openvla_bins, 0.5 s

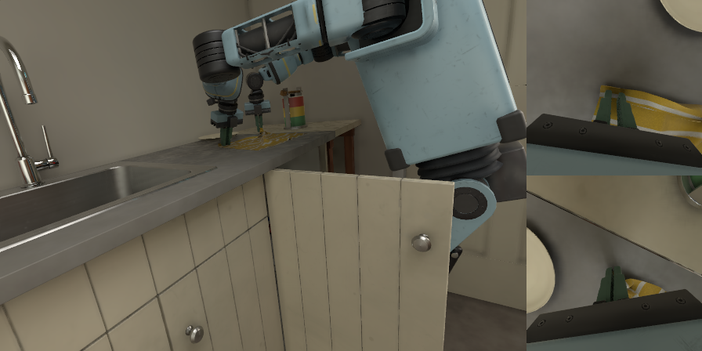R -15 -211 1242, 11 90 43, 99 -13 2, 2. L -143 -128 1044, -13 84 53, 77 -26 59, 11. Base. Camera 1064, -12 -96 -26

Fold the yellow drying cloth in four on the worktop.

128 128 128 128 128 128 4 118 131 122 128 128 128 26 128 128 128
